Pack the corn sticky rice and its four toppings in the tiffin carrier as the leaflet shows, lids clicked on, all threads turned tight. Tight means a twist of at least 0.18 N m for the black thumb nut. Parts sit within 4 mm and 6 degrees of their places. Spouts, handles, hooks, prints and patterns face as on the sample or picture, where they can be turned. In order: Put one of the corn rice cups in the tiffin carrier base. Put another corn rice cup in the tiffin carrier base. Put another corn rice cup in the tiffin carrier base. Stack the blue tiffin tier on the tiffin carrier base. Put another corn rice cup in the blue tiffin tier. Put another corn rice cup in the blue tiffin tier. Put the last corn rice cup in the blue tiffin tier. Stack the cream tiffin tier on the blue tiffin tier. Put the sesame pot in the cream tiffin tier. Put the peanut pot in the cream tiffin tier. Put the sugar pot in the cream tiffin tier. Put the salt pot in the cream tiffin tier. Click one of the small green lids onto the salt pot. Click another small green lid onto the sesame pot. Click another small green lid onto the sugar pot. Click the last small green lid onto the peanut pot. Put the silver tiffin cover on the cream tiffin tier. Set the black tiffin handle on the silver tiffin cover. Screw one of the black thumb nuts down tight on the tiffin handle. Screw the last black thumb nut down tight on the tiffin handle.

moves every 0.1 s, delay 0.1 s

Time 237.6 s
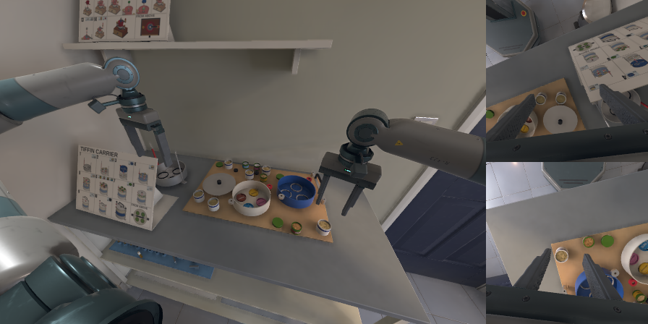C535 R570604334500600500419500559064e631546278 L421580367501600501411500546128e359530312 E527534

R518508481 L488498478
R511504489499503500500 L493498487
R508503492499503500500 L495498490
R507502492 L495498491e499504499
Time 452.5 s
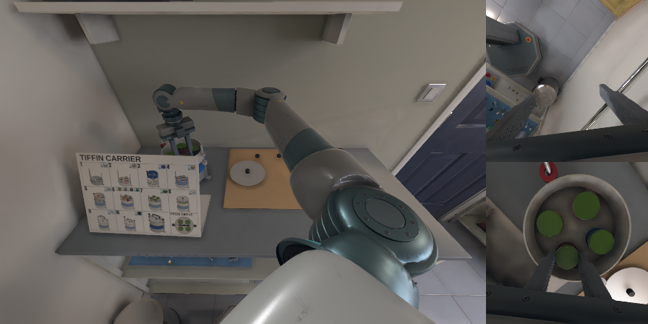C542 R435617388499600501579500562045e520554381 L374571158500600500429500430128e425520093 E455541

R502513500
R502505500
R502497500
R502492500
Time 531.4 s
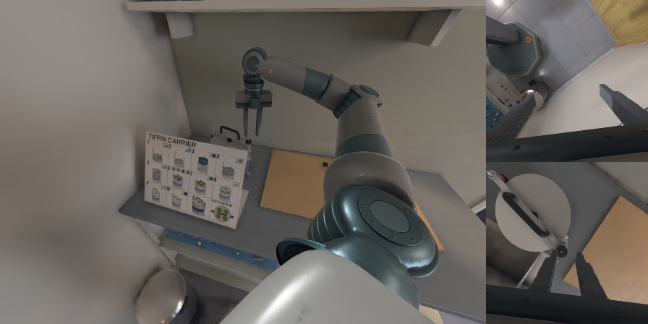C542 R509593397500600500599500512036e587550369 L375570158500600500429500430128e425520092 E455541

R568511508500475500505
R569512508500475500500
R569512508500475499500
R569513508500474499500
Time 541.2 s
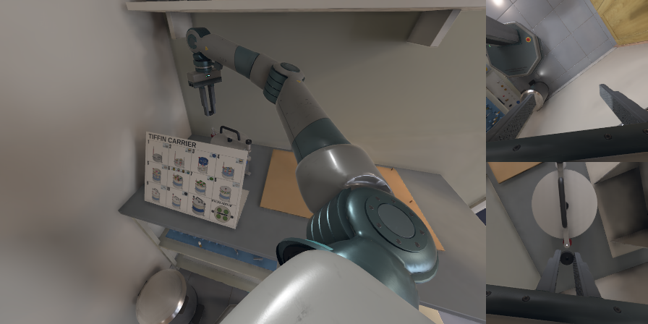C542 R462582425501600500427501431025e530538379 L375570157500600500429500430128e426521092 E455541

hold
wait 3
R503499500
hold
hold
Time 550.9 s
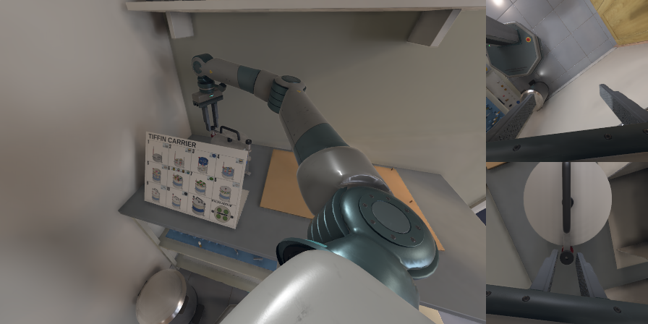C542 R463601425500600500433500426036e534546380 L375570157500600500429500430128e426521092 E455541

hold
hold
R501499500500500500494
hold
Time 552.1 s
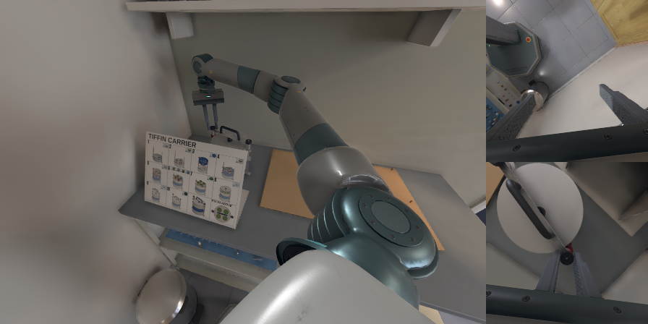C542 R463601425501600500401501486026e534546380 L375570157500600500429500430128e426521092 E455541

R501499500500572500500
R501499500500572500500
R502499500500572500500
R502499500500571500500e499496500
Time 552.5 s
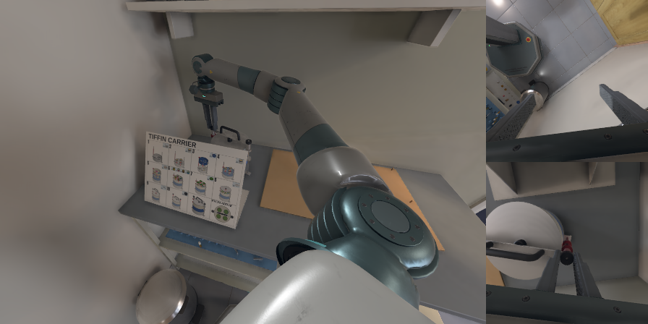C542 R463601425500600500422500563026e534547380 L375570157500600500429500430128e426521092 E455541

R502499500500571500500
R502499500500571500500
R502499500500572500500
R502499499500572500500
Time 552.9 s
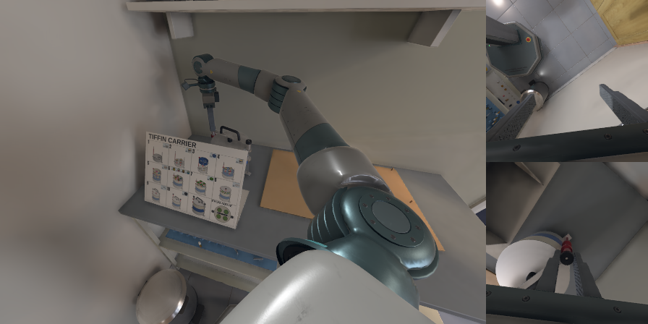C542 R463601425500600500492500600026e534546380 L375570157500600500429500430128e426521092 E455541

R502499499500572500500
R502499499500571500500
R502499499500571500500
R502499499500572500500
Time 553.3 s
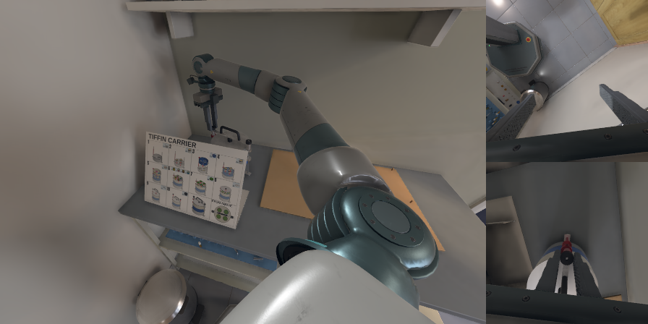C542 R463601425499600500567500574026e535546380 L375570157500600500429500430128e426521091 E455541

R502499499500572500500
R502499499500572500500
R501499499500571500500
R501499499500571500500e496496500
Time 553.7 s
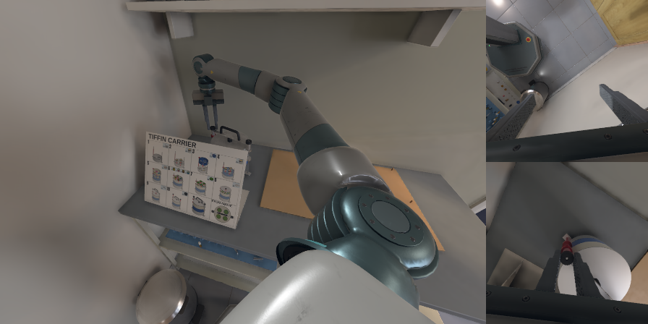C542 R463601425499600500600501501026e535547380 L375570157500600500429500430128e426521091 E455541

R501499499500571500500
R501499499500572500500
R501499499500572500500
R501500499500572500500
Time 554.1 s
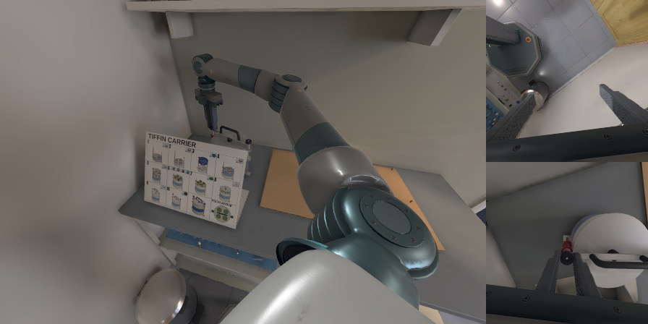C542 R463601425500600501569501428026e535545380 L375570157500600500429500430128e426521092 E455541

R501500499500571500500
R501500499500568500500
R501500499500549500500
hold
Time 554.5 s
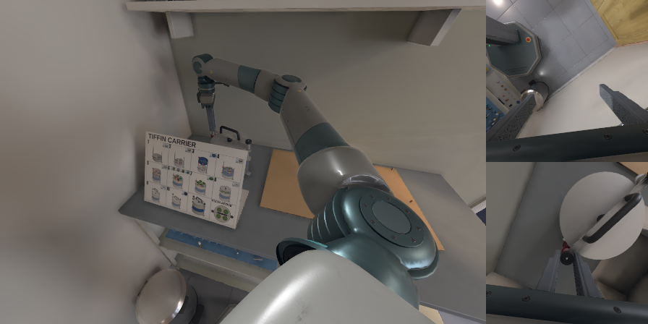C542 R463601425500600500497500400026e534546380 L375570157500600500429500430128e426521092 E455541

hold
hold
hold
hold
R501499500500500500510
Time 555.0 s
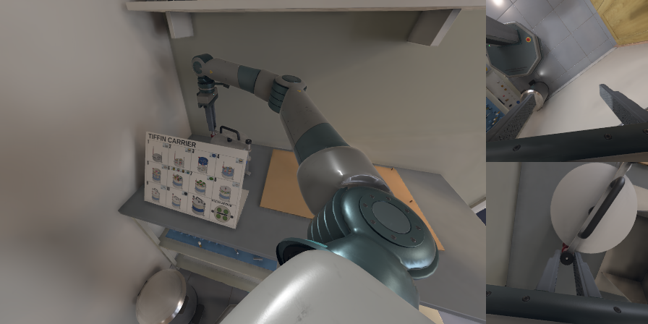C542 R463601425500600500482500402026e534546380 L375570157500600500429500430128e425521092 E455541

hold
hold
R501499499
R501499499500488500500
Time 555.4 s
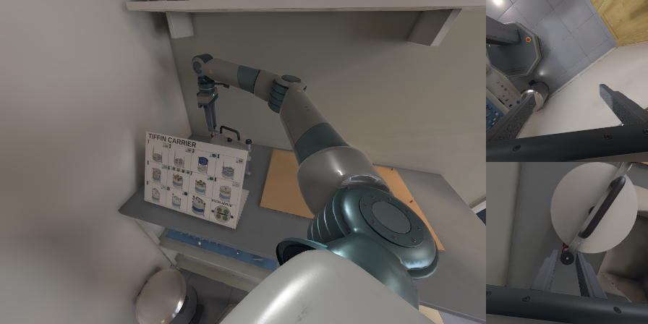C542 R463601425500600500482500402036e534546380 L375570157500600500429500430128e426521092 E455541

R501499499500466500500
R501499499500446500500
R501499499500434500500
R501499500500430500500
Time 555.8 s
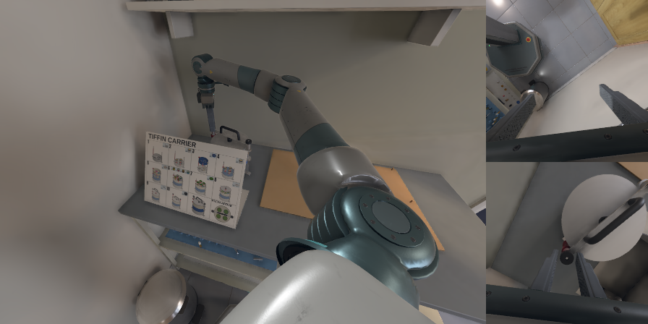C542 R463601425500600500521500402036e534546380 L375570157500600500429500430128e426521092 E455541

R501499500500429500500
R501500500500429500500
R501500499500429500500
R501500499500429500500e499498500
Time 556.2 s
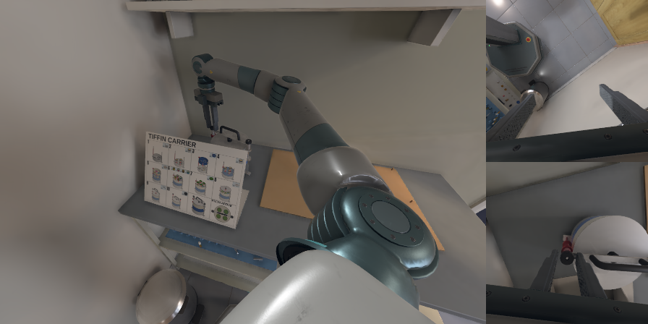C542 R463601425500600500585500448036e534546380 L375570157500600500429500430128e426521092 E455541

R501499499500429500500
R501499499500428500500
R501499499500428500500
R501499500500428500500
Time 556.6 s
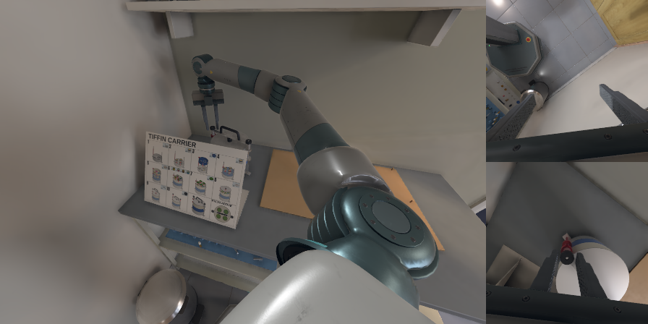C542 R463601425500600500596500527036e534546380 L375570157500600500429500430128e426521092 E455541

R501499500499429500500
R501499500499429500500
R501499499500429500500
R501499499500429500500
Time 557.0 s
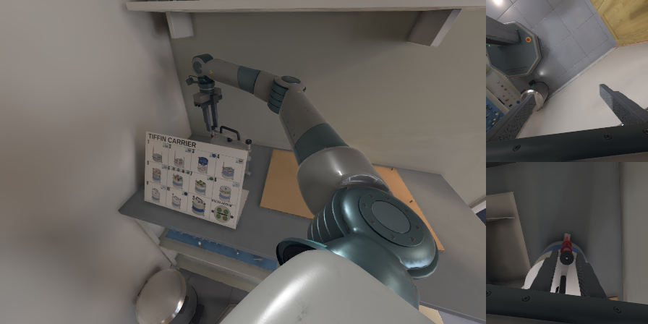C542 R463601425500600500546500589036e534546380 L375570157500600500429500430128e426521092 E455541

R502499499500429500500
R501499499500428500500
R501499499500428500500
R501499499500428500500e499497500
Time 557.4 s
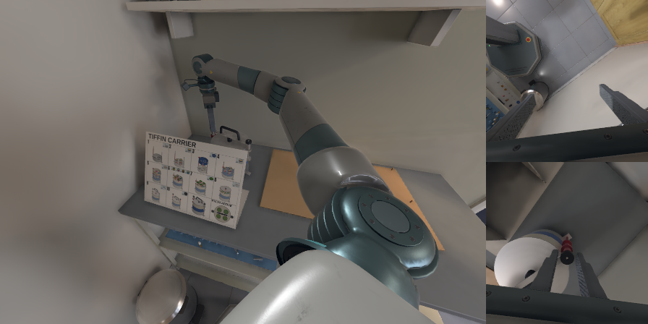C542 R463601425500600500467500594036e534547380 L375570157500600500429500430128e426521092 E455541

R501499500499429500500
R501499500499429500500
R501500500500429500500
R501500499500429500500
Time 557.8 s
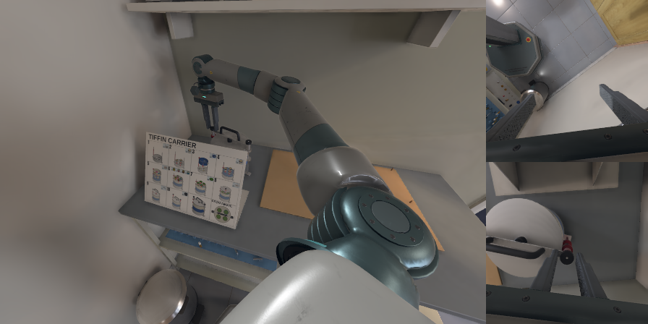C542 R463602425500600500409500541036e534547380 L375571157500600500429500430128e426521092 E455541

R502499499500429500500
R502499499500429500500
R501499499500428500500
R501499500500440500500
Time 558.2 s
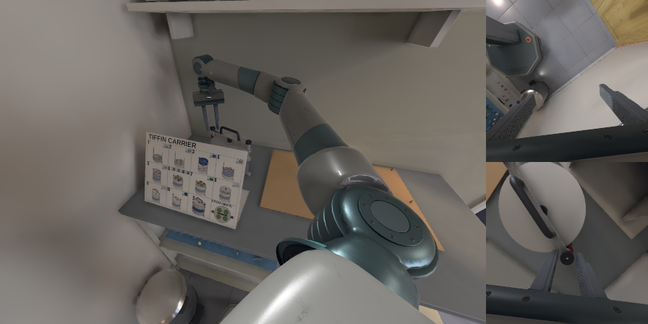C542 R463602425500600500408500461036e534547380 L375571157500600500429500430128e426521092 E455541

R501499500500462500500
hold
hold
R501499499
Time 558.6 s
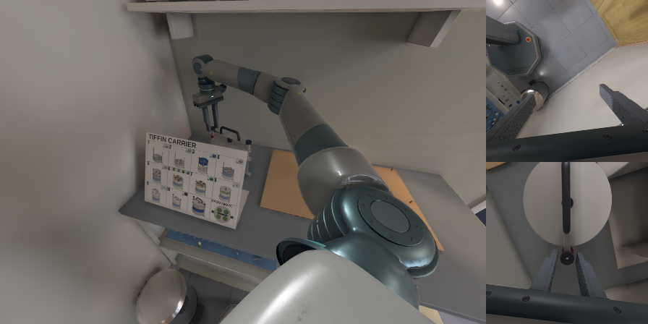C542 R463602425500600500433500426036e534547380 L375571157500600500429500430128e426521092 E455541

hold
R501499499500500500493
hold
R501499500500500500494
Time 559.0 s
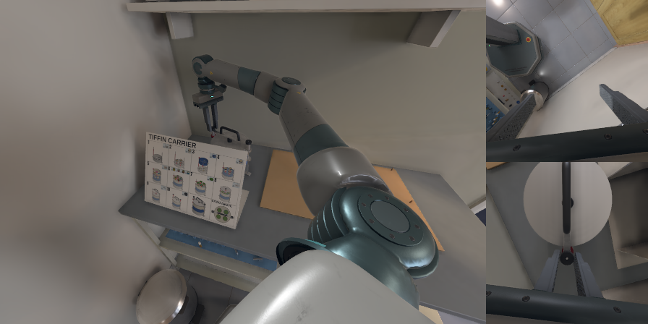C542 R463602425500600500433500426029e534547380 L375571157500600500429500430128e426521092 E455541

hold
R501499500500504500500
R501499500500523500500
R501499500500545500500
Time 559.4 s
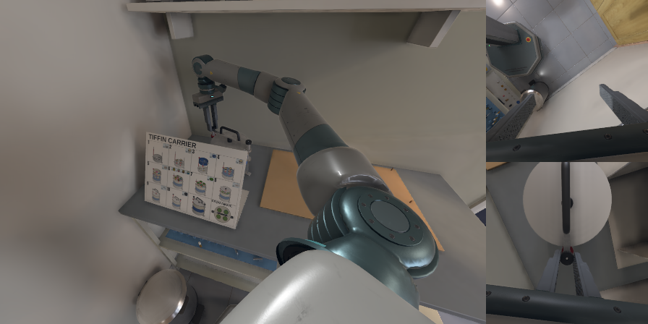C542 R463602425500600500431500428025e534547380 L375571157500600500429500430128e426521092 E455541

R501499500500562500500
R501499500500569500500e499496499
R501499500500571500500
R501499500500571500500
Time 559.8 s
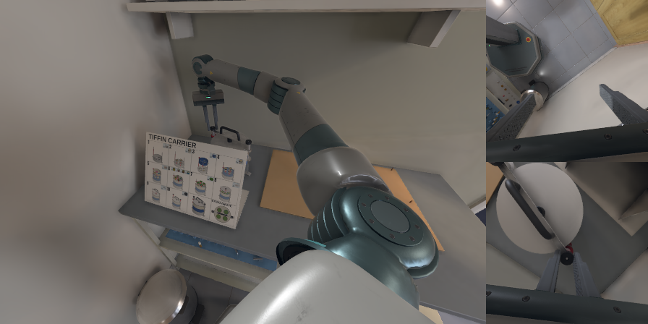C542 R463602425500600500401500486025e534547380 L375570157500600500429500430128e426521092 E455541

R501499500500571500500
R501499500500572500500
R502499500500572500500
R502499500500572500500
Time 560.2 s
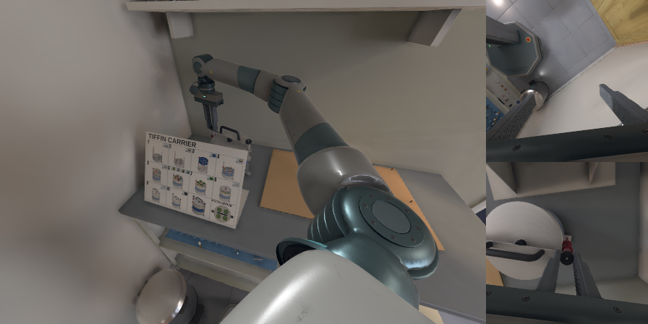C542 R463601425500600499422500563025e534546380 L375570157500600500429500430128e426521092 E455541

R502499500500571500500
R502499499500571500500
R502499499500571500500
R502499499500572500500
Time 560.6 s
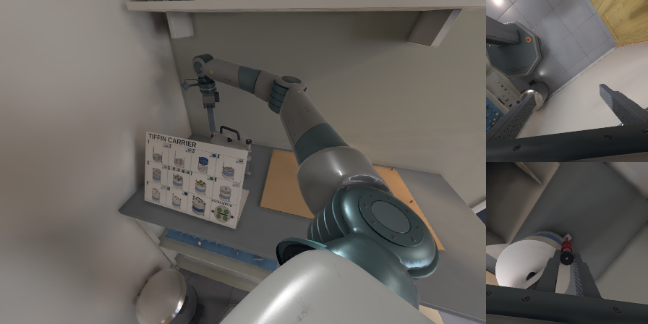C542 R463601425500600500492500600025e535546380 L375570157500600500429500430128e426521092 E455541

R502499499500572500500
R502499499500572500500
R502499499500571500500
R502499499500571500500e496497501
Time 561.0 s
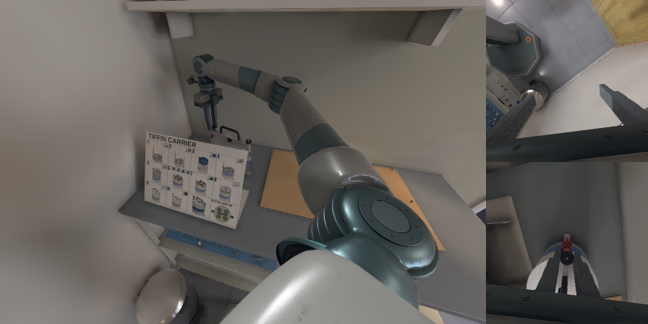C542 R463602425499600500568500574025e535547380 L375570157500600500429500430128e426521091 E455541

R502499499500571500500
R501499499500572500500
R501499499500572500500
R501499499500572500500
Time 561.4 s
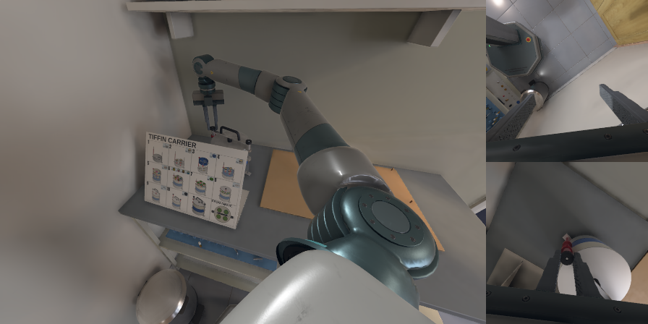C542 R463602425500600500600500501025e535546380 L375570157500600500429500430128e426521091 E455541

R501499499500571500500
R501499499500571500500
R501499499500572500500
R501499499500572500500e499498499
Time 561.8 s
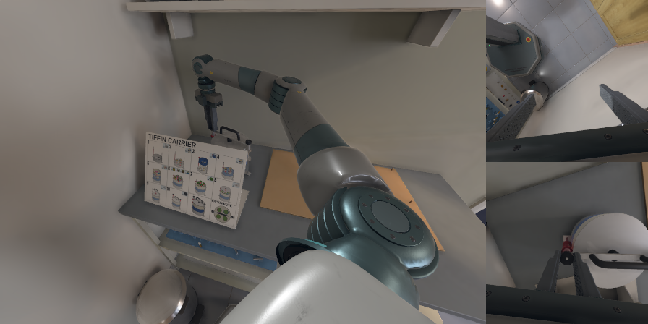C542 R463602425500600501569500428025e535547380 L375570157500600500429500430128e426521092 E455541

R501499499500572500500
R501499499500568500500
R501499499500549500500
hold
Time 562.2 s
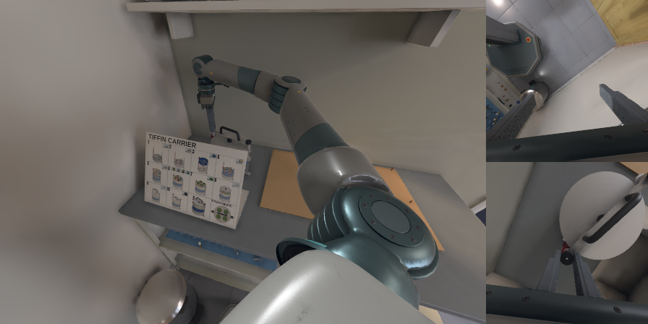C542 R463602425500600500497500400025e534546380 L375570157500600500429500430128e426521092 E455541

hold
hold
hold
hold
R501499499500500500511
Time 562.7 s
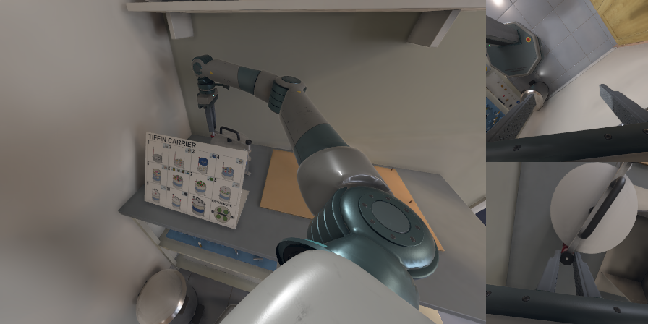C542 R463602425500600500482500402025e534546380 L375570157500600500429500430128e426521092 E455541

hold
hold
hold
R501499500500488500500
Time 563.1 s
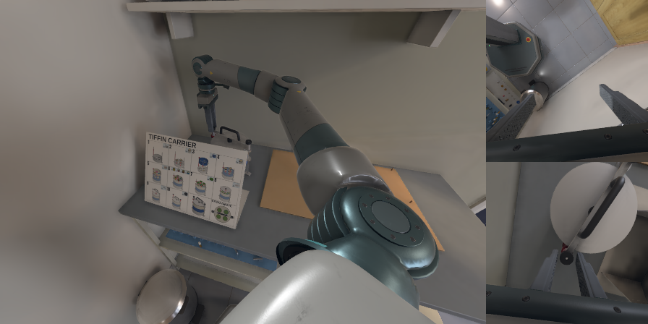C542 R463602425501600500482500402036e534546380 L375570157500600500429500430128e426521092 E455541

R501499500500466500500
R501499500500446500500
R501500499500434500500
R501500499500430500500
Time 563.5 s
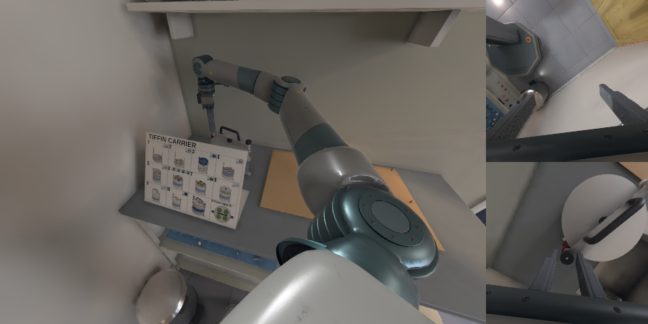C542 R463602425500600500521500402036e534547380 L375570157500600500429500430128e426521092 E455541

R501499499500429500500
R501499500500429500500
R501499500500429500500
R501499500500429500500
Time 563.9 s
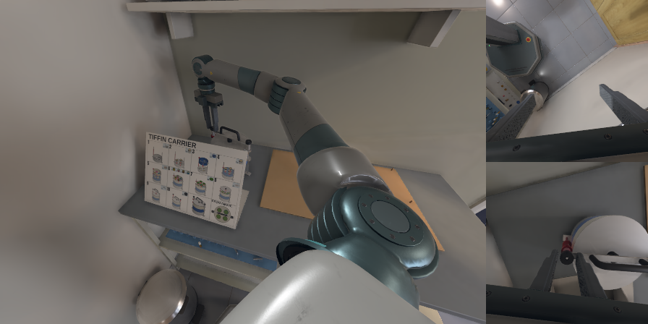C542 R463602425500600500585500448036e534547380 L375570157500600500429500430128e426521092 E455541

R501499499500429500500e499498500
R501499499500429500500
R501498499499428500500
R501499499499428500500
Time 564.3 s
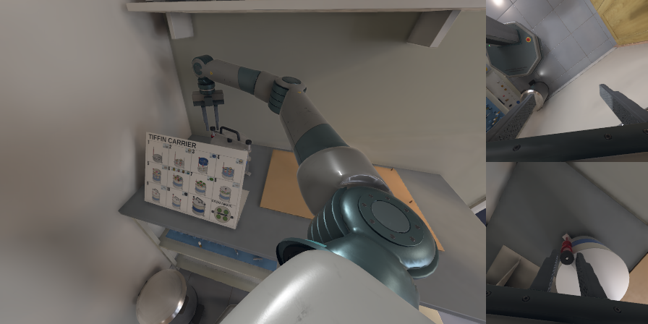C542 R463602425500600500596500526036e535547380 L375571157500600500429500430128e426521092 E455541

R501499499500428500500
R501499499500429501500
R501499500500429501500
R501499500500429500500
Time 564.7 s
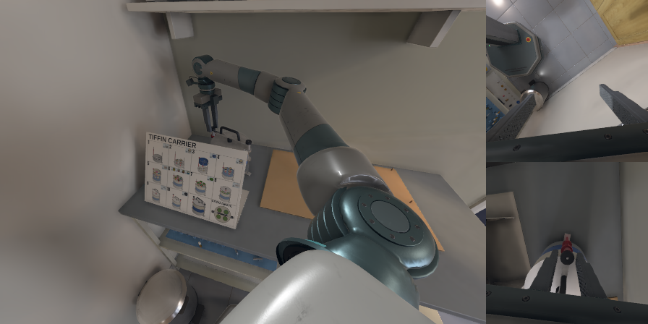C542 R463602425500600500546500589036e534547380 L375571157500600500429500430128e426521092 E455541

R501499500500429500500
R501499499500428500500
R501499499500428500500
R502499499500428500500
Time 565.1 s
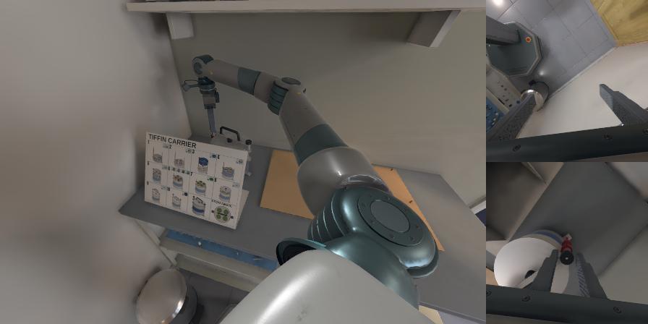C542 R463602425500600500467500594036e534547380 L375571157500600500429500430128e426521092 E455541

R502499499500429500500e498497500
R501499500500429500500
R501498500500429500500
R501499499500429500500
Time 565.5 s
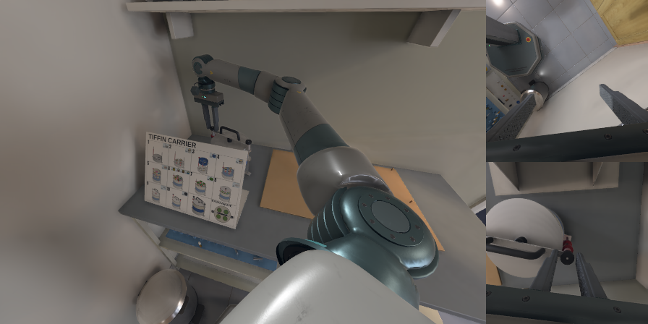C542 R463602425500600500409500541036e534547380 L375570157500600500429500430128e426521092 E455541

R501499499500429500500
R501499499500429500500
R501499500500428500500
R501499500500440500500
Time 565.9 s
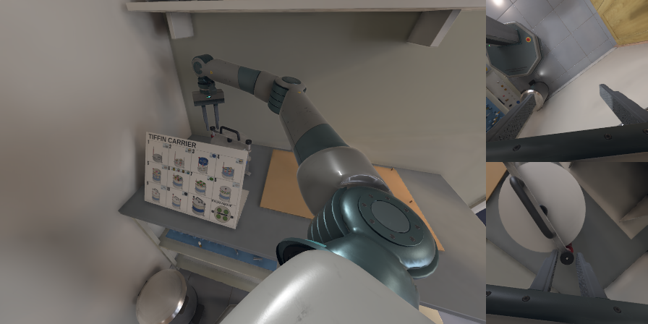C542 R463602425500600500408500461036e534547380 L375570157500600500429500430128e426521092 E455541

R501499500500462500500
R501499499
hold
hold
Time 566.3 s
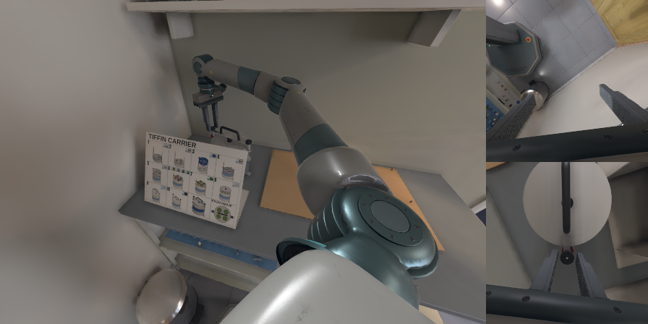C542 R463602425500600500433500426036e534547380 L375570157500600500429500430128e426521092 E455541

hold
R501499500500500500496
hold
R501499499500500500496
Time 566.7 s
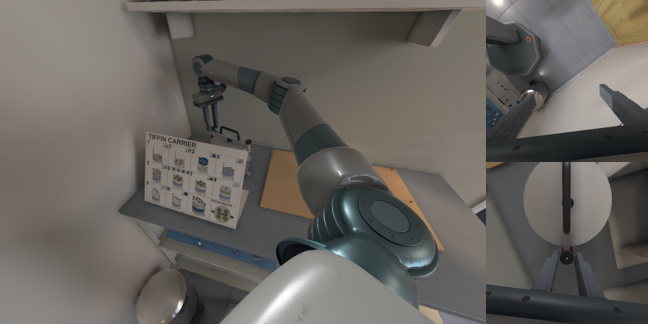C542 R463602425500600500433500426032e534547380 L375570157500600500429500430128e426521092 E455541

R501499499
R501499499500500500496
hold
R501499499500500500496
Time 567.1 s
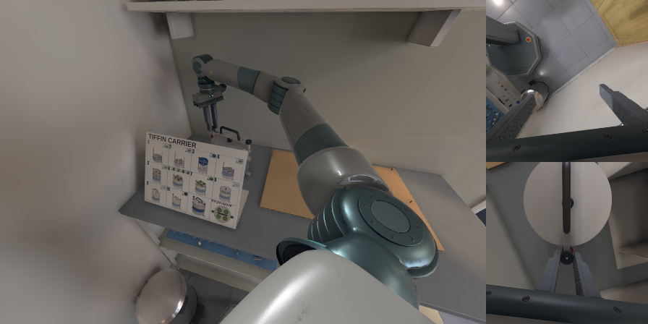C542 R463602425500600500433500426024e534547380 L375570157500600500429500430128e426521092 E455541

hold
R501499500500500500496
hold
R501499500500504500500
R501499499500523500500
R501499499500545500500
R501499499500562500500
R501499499500569500500e498498500
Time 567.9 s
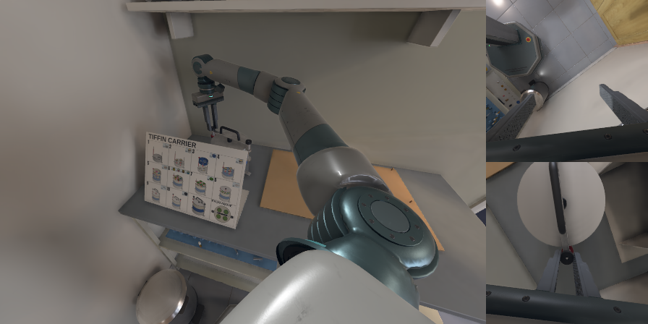C542 R463602425500600500419500441024e534547380 L375570157500600500429500430128e426521092 E455541

R501499499500571500500
R501499500500571500500
R501499500500571500500
R501499500500571500500
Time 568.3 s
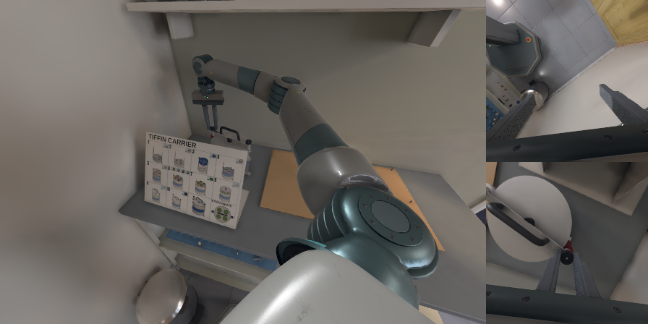C542 R463602425500600500401500517024e534547380 L375570157500600500429500430128e426521092 E455541

R501499499500572500500
R501499499500572500500
R502499499500572500500
R502499499500571499500e499497499
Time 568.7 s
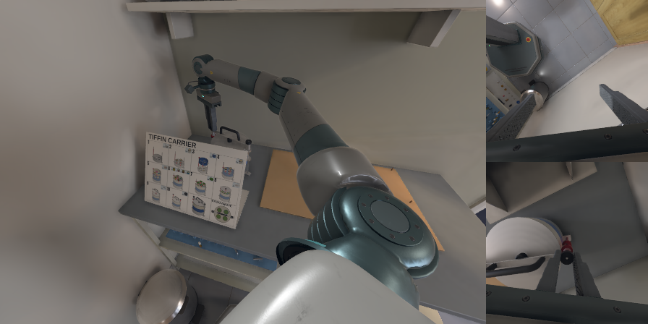C542 R463602425500600500445500583024e534547380 L375570157500600500429500430128e426521092 E455541

R502499499500572499500
R501500499500572499500
R501500499500572500500
R501500499500571500500
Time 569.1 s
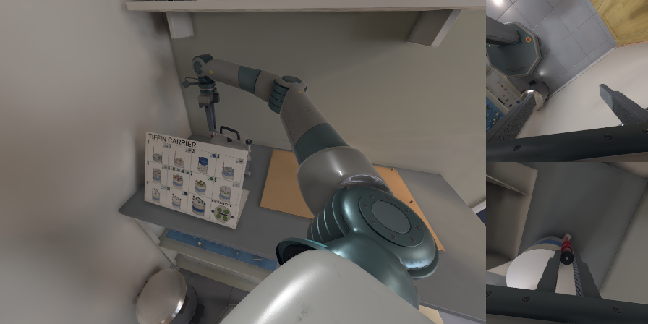C542 R463601425500600500523500597024e535546380 L375570157500600500429500430128e426521092 E455541

R501500499500571500500
R502500499500572500500
R501500499500572500500
R501500499500572500500
